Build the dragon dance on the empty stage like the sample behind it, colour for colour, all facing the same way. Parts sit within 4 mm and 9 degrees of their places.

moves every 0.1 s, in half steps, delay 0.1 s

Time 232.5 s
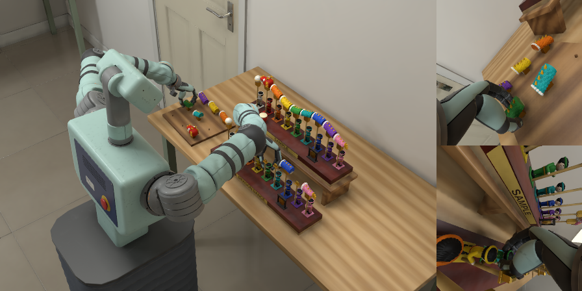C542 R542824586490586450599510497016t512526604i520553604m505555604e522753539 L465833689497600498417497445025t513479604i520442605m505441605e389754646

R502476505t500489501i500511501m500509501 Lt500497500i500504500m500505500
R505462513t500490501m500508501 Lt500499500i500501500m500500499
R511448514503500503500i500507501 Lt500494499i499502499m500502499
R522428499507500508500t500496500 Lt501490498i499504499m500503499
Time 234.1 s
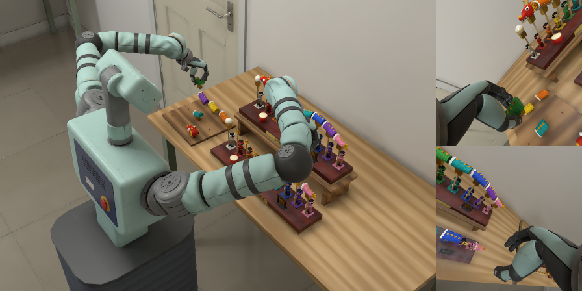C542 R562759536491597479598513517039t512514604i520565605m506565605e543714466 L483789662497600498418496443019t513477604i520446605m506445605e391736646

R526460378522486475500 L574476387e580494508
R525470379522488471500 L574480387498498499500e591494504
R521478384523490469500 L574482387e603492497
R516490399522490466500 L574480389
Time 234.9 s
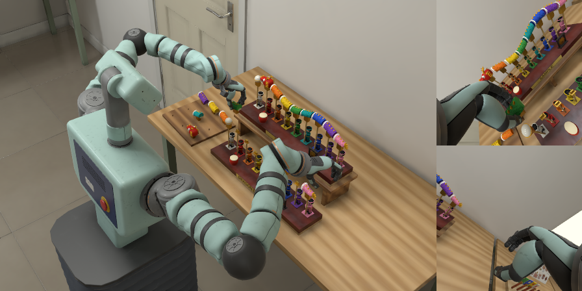C542 R571753498532594510590467529039t512514604i520565605m506565605e512726416 L518781612497600498419496441019t513477604i520446605m506445605e436731639

R498500499501500498500 L571508394
L567532399498498499500
L558556408
L543572432
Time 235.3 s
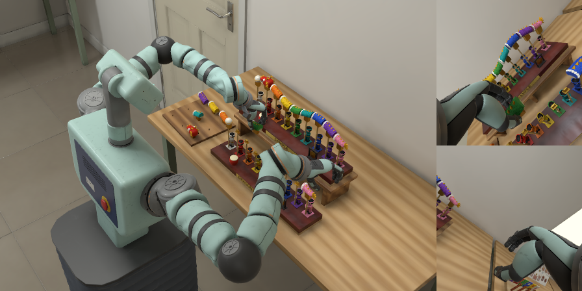C542 R571754498533594510590466528039t512514604i520565605m506565605e511726416 L532787592496600498420496440019t513477604i520446605m506445605e454732628

L527574455
L514558475
L505538489
L499516497
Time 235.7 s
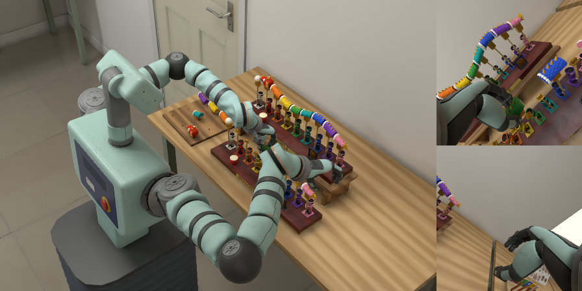C542 R571754498533594510590466528039t512514604i520565605m506565605e512726416 L538801583497600498420496440019t513477604i520446605m506445605e464741619

hold
R496496498 L497498501
hold
hold
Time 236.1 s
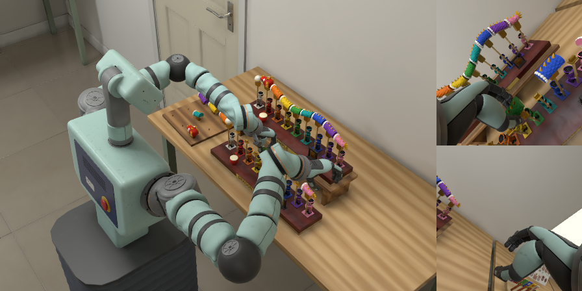C542 R571754498533594510590466528039t512514604i520565605m506565605e511726416 L538803582497600497420496440019t513477604i520446605m506445605e465743618

hold
R497496503 L495496502
R494496504 L493496506502498501500
R494496504 Lm499504499
hold
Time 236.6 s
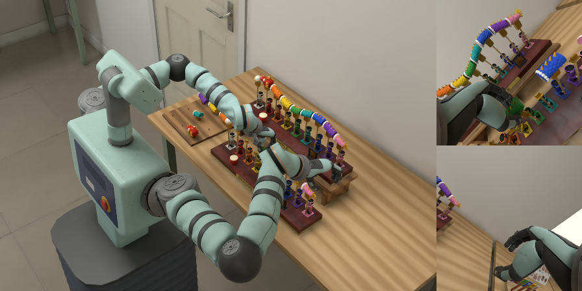C542 R571754498533594510590466528039t512514604i520565605m506565605e512726416 L538803583497600498420496440019t513477604i520446605m506445605e465742619

hold
hold
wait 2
L497500501499502502500
L500504500497502505500
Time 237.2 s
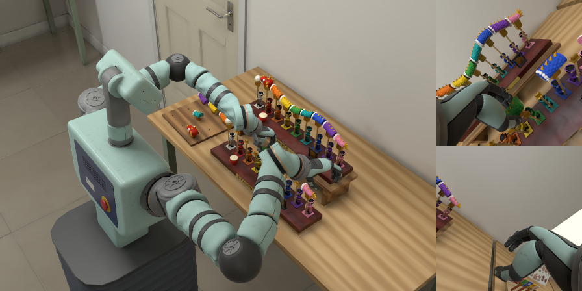C542 R571754498533594510590466528039t512514604i520565605m506565605e512726416 L538803583496600498420496440019t513477604i520445605m505445605e465742619

L503506499496502509500
L504506502496502509500
L501506503
L499506502499500502500
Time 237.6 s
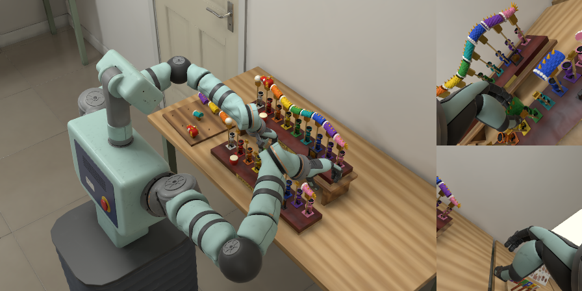C542 R571754498533594510590466528039t512514604i520565605m506565605e512726416 L539805583490599495420489441019t513477604i520445605m505445605e466744617

L497506501
L496506500
L496506500
L498506499
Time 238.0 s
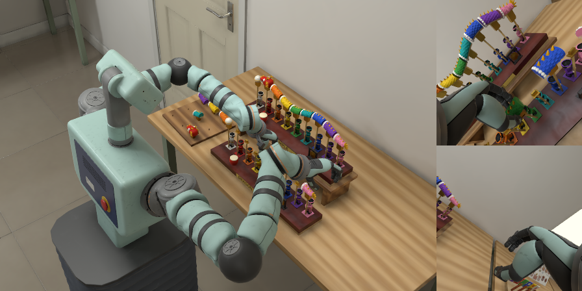C542 R571754498533594510590466528039t512514604i520565605m506565605e512726416 L539807583490599495420489441019t513477604i520445605m505445605e466746617

L498506499
hold
hold
L496498500t500491497i500504499m500504499
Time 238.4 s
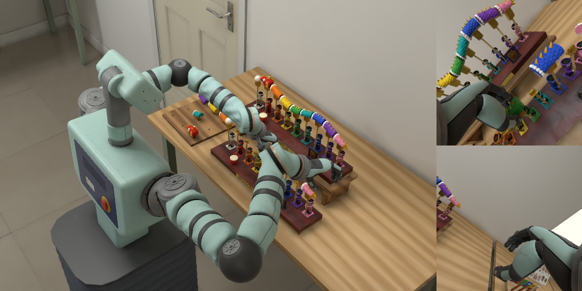C542 R571754498533594510590466528039t512514604i520565605m506565605e512726416 L539808583490599495420489441019t513477604i520445605m505445605e466746617

L497500501t500497499i500501500m500501500
Lt500501500i500499500m500499500
Lt500501500
L497488501t500502500i500498500m500498500
L499476502t500502500i500497500m500497500
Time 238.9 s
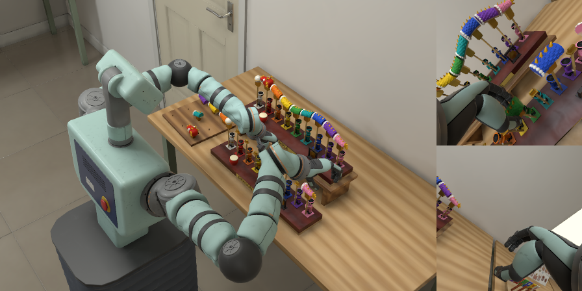C542 R571754498533594510590466528039t512514604i520565605m506565605e512726416 L539808583490599495420489441023t513479604i520444605m505443605e466746617

L498460504t500505500i500495500m500495500
L497448512501500498500t500510500i500490500m500490500
L487434534503500495500
L474430561506502492500t500506500
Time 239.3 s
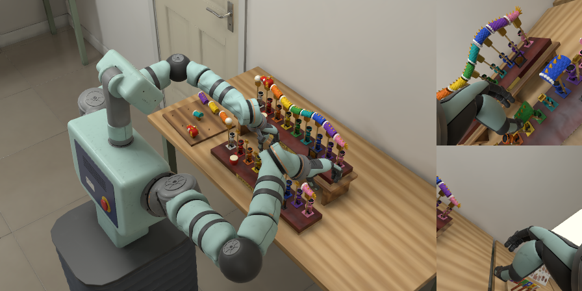C542 R571754498533594510590466528039t512514604i520565605m506565605e512726416 L539797587492600496420491441039t513487604i520435605m505434605e463740620

L458448586507502490500
L446472607507500490500
L440492616504500491500
L436506614504502491500
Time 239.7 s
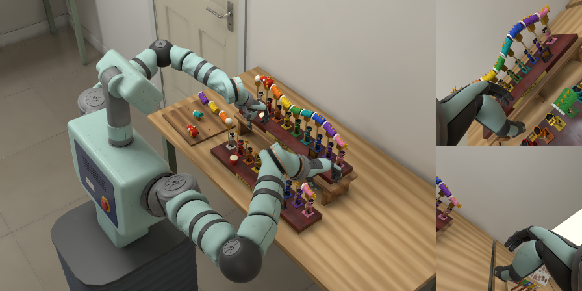C542 R571754498533594510590466528039t512514604i520565605m506565605e512726416 L528790609500600501419500442044t512489604i520433605m505432605e446737635

L436512614506502492500
L436512614508500493500
L437512612506500492500
L436514614506500492500
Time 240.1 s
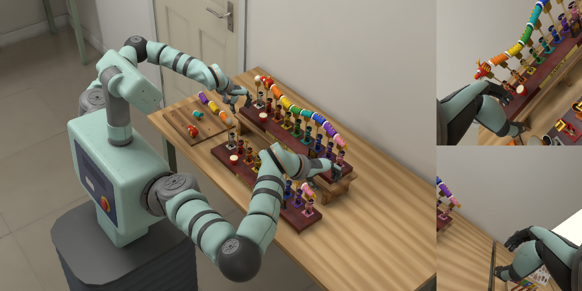C542 R571754498533594510590466528039t512514604i520565605m506565605e512726416 L515793635506600505418508443044t512489604i520433605m505432605e423741645

L436514614506500492500e409506515
L436516614506502492500e413500508
L440526611506502492500
L442540607504500491500
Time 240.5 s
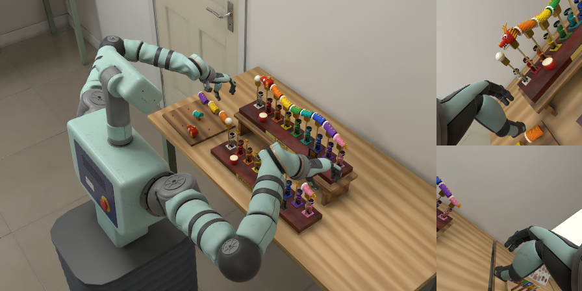C542 R571754498533594510590466528039t512514604i520565605m506565605e512726416 L503797657512599509418515444044t512489604i520433605m505432605e407742648

L447562595504500491500
L457578579506500492500
L467584557505500494500
L478578538503500495500
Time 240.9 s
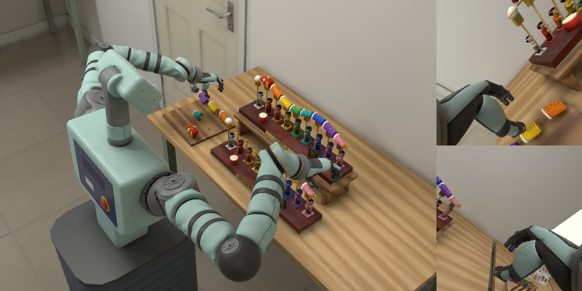C542 R571754499533594510590466528039t512514604i520565605m506565605e512726416 L491815678519597512419522446044t512489604i520433605m505432605e396751647

L488556521502500496500
L494532508
L497512503
hold
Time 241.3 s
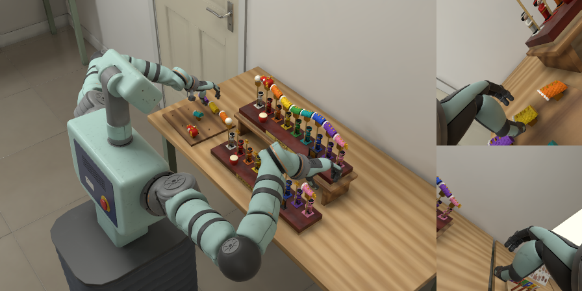C542 R571754499533594510590466528039t512514604i520565605m506565605e512726416 L490824682520597513419524446044t512489604i520433605m505432605e397757647

hold
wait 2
L500496496
hold
hold
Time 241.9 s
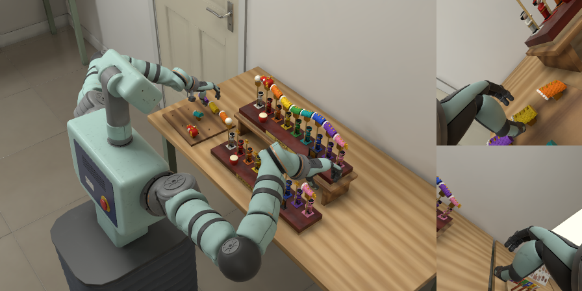C542 R571754498533594510590466528039t512514604i520565605m506565605e512726416 L490824681520597513419524446044t512489604i520433605m505432605e397757647

L499498497
hold
hold
L502518501t500494500i500506500m500506500
L505540504t500488500i500511500m500511500
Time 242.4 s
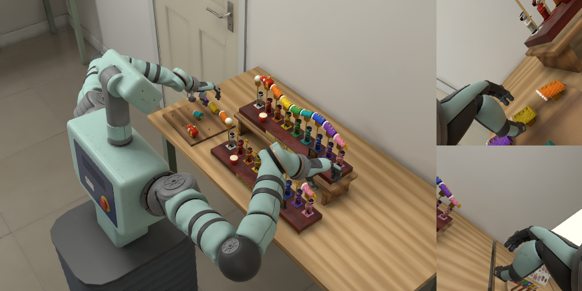C542 R571754498533594510590466528039t512514604i520565605m506565605e512726416 L490826681520597513419524446042t513488604i520434605m505433605e397758647

L506540507t500488500i500512500m500512500
L505528504503498499500t500496500i499502500m500502500
L502514501i500502500m500502500
Lt500499500
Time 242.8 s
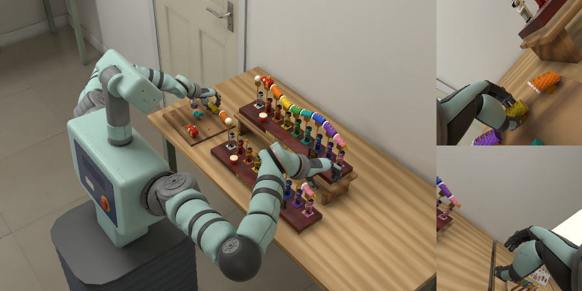C542 R571754499533594510590466528039t512514604i520565605m506565605e512726416 L492833683520597514420525445025t512479605i520442605m505442606e400764647

Lt501496499i500504499m500504499
Lt501492498i499505499m500505498
Lt501490498i499506499m500506498
hold
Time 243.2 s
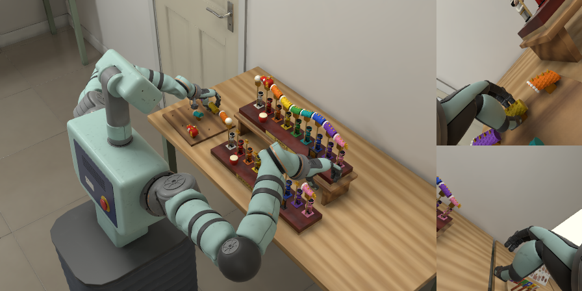C542 R571754498533594510590466528039t512514604i520565605m506565605e512726416 L492833682520597514420525445020t513477604i520445605m505444605e400764647

Lt500490498
L498494499i499506499
L499482497
L499462497e502468505
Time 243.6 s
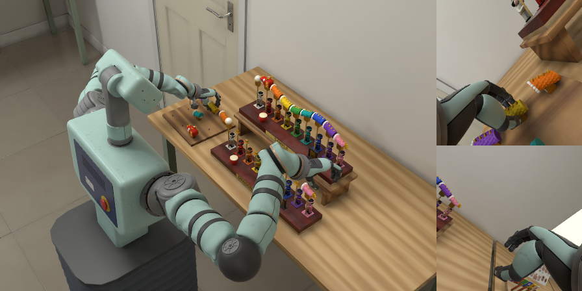C542 R571754498533594510590466528039t512514604i520565605m506565605e512726416 L492832682520597514420525445019t512477604i520445606m505445605e399763647

L502428492e495446506
L505398485
L508380473
L514376460
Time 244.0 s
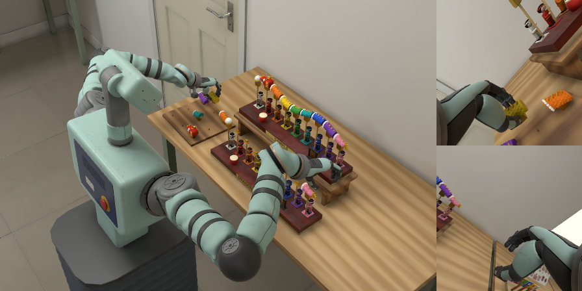C542 R571754499533594510590466528039t512514604i520565605m506565605e512726416 L493812679520597514420525445019t512477604i520446606m505445605e397750648

L524388438
L533406418499498502500
L542436400
L548464386e552488502
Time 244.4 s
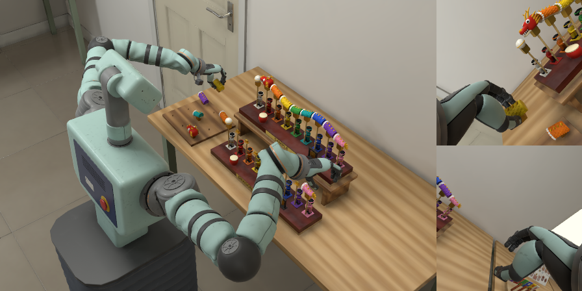C542 R571754498533594510590466528039t512514604i520565605m506565605e512726416 L500792662519597514421524444019t512477604i520446606m505445605e400742647

L552480378498498499500
L550488378
L549492379
L549492379
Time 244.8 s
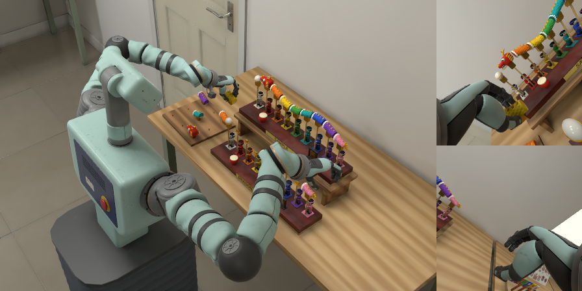C542 R571754498533594510590466528039t512514604i520565605m506565605e512726416 L512789635520597514421524443019t512477604i520446606m505445605e417743647

L549494379500498500500e607502473
L549496379e613498460
L547510383e609508451
L543526392e600520445
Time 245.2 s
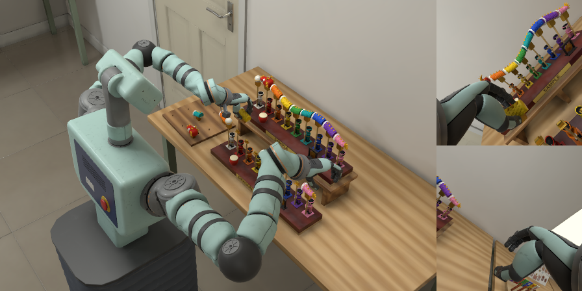C542 R571754498533594510590466528039t512514604i520565605m506565605e512726416 L524790609519597515422524442019t512477604i520446606m505445605e441744639

L534542412498498499500
L522552438
L512544464
L503530484
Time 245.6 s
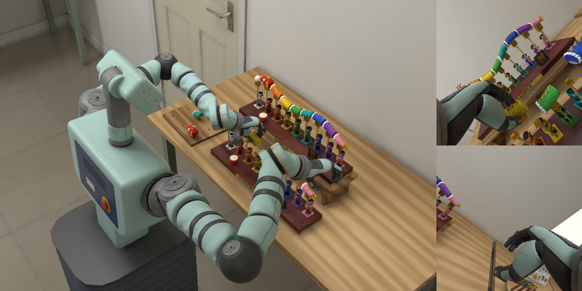C542 R571754498533594510590466528039t512514604i520565605m506565605e512726416 L530801594519597515422524442019t512477604i520446606m505445605e455751630

L498512495
L496502498
hold
hold
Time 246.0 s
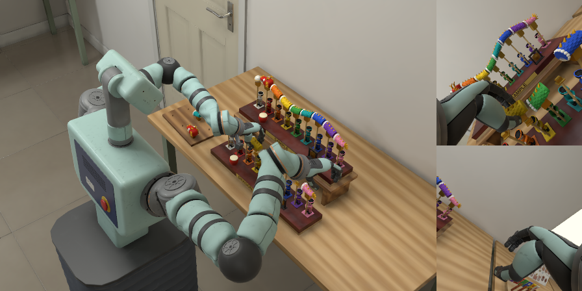C542 R571754498533594510590466528039t512514604i520565605m506565605e512726416 L530803593519597514422524442019t512477604i520446606m505445605e455752629

L497496501
hold
L497496503
L494496504
hold
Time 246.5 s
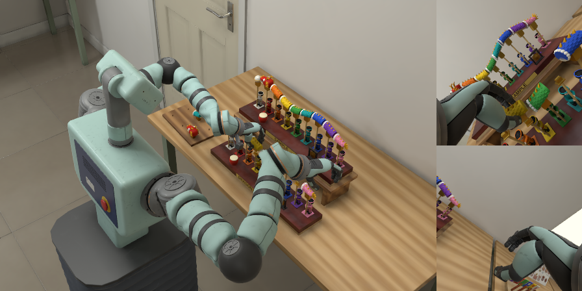C542 R571754498533594510590466528039t512514604i520565605m506565605e512726416 L530803593519597514422524442019t512477604i520446606m505445605e455752629

hold
hold
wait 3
L497498501498498499500
L499502502490498498500
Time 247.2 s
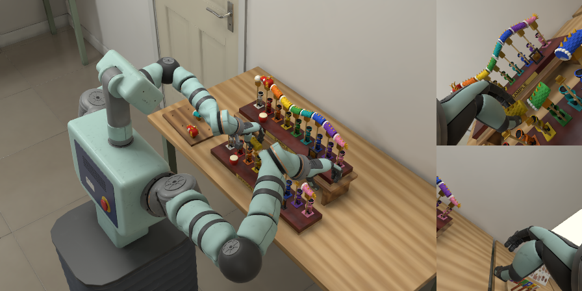C542 R571754498533594510590466528039t512514604i520565605m506565605e512726416 L530803593519597514423524441019t512477604i520446606m505445605e455752629

L501506503487498499500
L499508502
L497508501
L496506498
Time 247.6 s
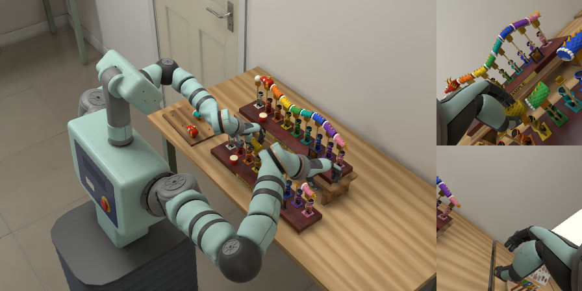C542 R571754498533594510590466528039t512514604i520565605m506565605e512726416 L531805593520598509423521439019t512477604i520446606m505445605e454754630

L496504498
L497506501
L497508501
hold
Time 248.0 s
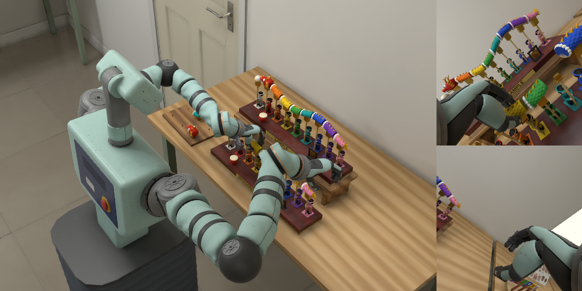C542 R571754498533594510590466528039t512514604i520565605m506565605e512726416 L531807593520598509423521439019t512477604i520446606m505445605e454755630

Lt502490497i500505498m500504499
hold
hold
hold
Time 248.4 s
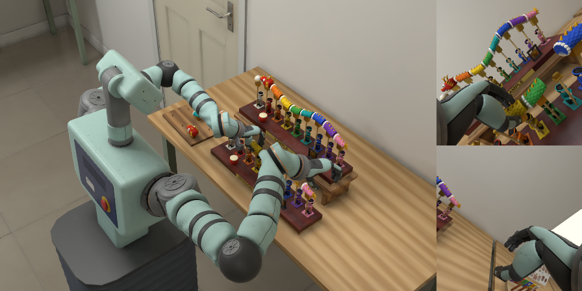C542 R571754498533594510590466528039t512514604i520565605m506565605e512726416 L531808593520598509423521439019t513477604i520445605m505444605e454756630

L497498501t501495499i500503499m500502499
L497500501t500499500i500501500m500501500
Lt500501500i500499500m500499500
L496496500t500501500i500498500m500498500
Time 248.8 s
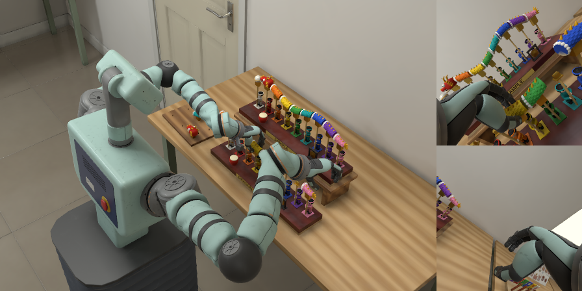C542 R571754498533594510590466528039t512514604i520565605m506565605e512726416 L531808593520598509423521439021t513478604i521445605m505444605e454756630

L494488499t500502500i500498500m500497500
L492476498t500503500i500497500m500497500
L487458499t500508500i500492500m500493500e498468504
L481442502499500502500t500511500i499488500m500489500
